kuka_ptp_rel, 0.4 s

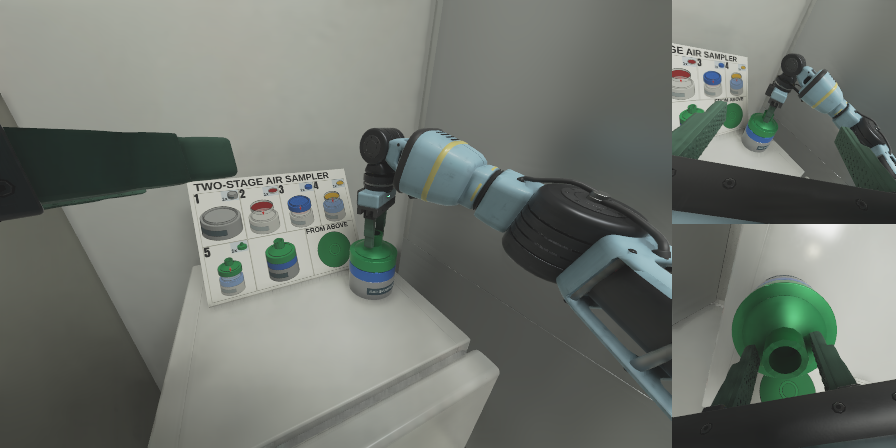R joints 137 24 -88 50 96 -104 -14, 664 -253 994, 0 1 -100, -66 75 1, 52. L joints 107 12 -20 142 -131 100 53, 409 45 1215, 70 -71 -7, -68 -70 22, 110. Torso joints 311. Base. Camera 232 -26 1246, 87 -26 -41, -29 -96 0

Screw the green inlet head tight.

R: PTP_REL {A1 0.19, A2 -0.46, A3 -0.25, A4 -0.61, A5 0.01, A6 -0.37, A7 -47.37}
L: PTP_REL {A1 0.16, A2 -0.03, A3 0.07, A4 -0.08, A5 0.08, A6 0.06, A7 0.00}
